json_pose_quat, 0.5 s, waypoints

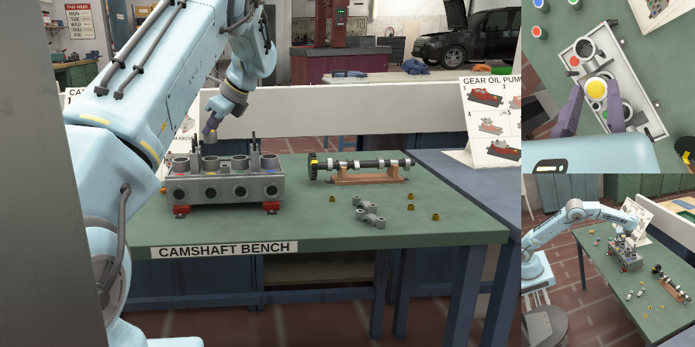R 704 -97 191, 20 53 -82, 94 -35 0, 32. Base. Camera -208 -170 395, 94 -4 -34, -5 -100 -2
{"arm": {"position": [0.704, -0.097, 0.191], "rotation": [0.168, -0.784, -0.546, -0.244], "gripper": 0.032}, "base": [0.000, 0.000, 0.000]}

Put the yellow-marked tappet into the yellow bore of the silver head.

{"arm": {"position": [0.704, -0.097, 0.155], "rotation": [0.170, -0.782, -0.546, -0.247], "gripper": 0.023}}
